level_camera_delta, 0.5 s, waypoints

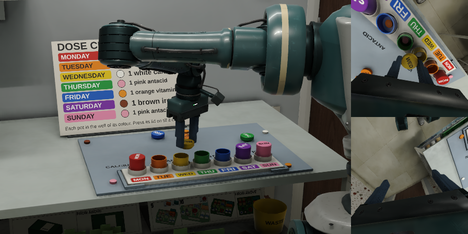R 583 402 1470, 0 100 0, -100 0 8, 110. L 33 554 1428, -2 100 3, -68 1 -74, 39. Base. Camera 641, 0 32 95, 100 -1 0

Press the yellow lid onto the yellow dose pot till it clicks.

R500500500 L486506475499500500494 B500500500
